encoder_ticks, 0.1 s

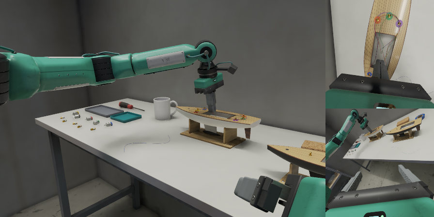R joints 44 21 -21 98 -88 87 -15, 608 -66 975, -2 90 -43, 89 -18 -42, 110. L joints 78 67 -69 74 -102 92 -40, 637 613 913, 13 8 -99, -70 -70 -14, 0. Torso joints 537. Camera 477 -300 1153, -2 97 -25, 100 1 -4
2551,2289,1812,3158,1050,3039,1875,110,2939,2813,1263,2893,882,3090,1595,0,537

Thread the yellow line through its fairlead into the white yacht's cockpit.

2552,2288,1812,3158,1050,3039,1875,110,2930,2804,1263,2917,857,3053,1628,5,537
